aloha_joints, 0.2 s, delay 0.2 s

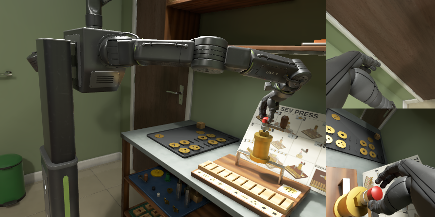R joints 96 70 -108 49 137 -75 -84, 509 -535 1095, 0 0 -100, 58 82 0, 32, tips 13 17 105, 20 61 105, 5 62 106, -8 33 55, -18 33 50. L joints 116 130 -85 117 76 -64 10, 295 608 1241, 31 14 -94, -85 -40 -34, 81, tips 13 10 103, 18 -89 104, 3 -90 105, -11 -90 102, -24 -88 86. Torso joints 845. Base. Camera -287 -917 1304, 60 76 -24, 79 -60 6
[2.026, 2.266, -1.481, 2.045, 1.333, -1.114, 0.176, 1.00, 0.013, 0.010, 0.103, 0.018, -0.089, 0.104, 0.003, -0.090, 0.105, -0.011, -0.090, 0.102, -0.024, -0.088, 0.086, 1.672, 1.219, -1.888, 0.861, 2.395, -1.309, -1.470, 0.40, 0.013, 0.017, 0.105, 0.020, 0.061, 0.105, 0.005, 0.062, 0.106, -0.008, 0.033, 0.055, -0.018, 0.033, 0.050, 0.845, 0.000, 0.000, 0.000]

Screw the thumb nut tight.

[2.026, 2.265, -1.481, 2.045, 1.332, -1.114, 0.176, 1.00, 0.013, 0.010, 0.103, 0.018, -0.089, 0.104, 0.003, -0.090, 0.105, -0.011, -0.090, 0.102, -0.024, -0.088, 0.086, 1.670, 1.215, -1.888, 0.856, 2.394, -1.313, -1.473, 0.30, 0.013, 0.023, 0.105, 0.020, 0.056, 0.105, 0.005, 0.056, 0.106, -0.008, 0.033, 0.055, -0.018, 0.033, 0.049, 0.845, 0.000, 0.000, 0.000]
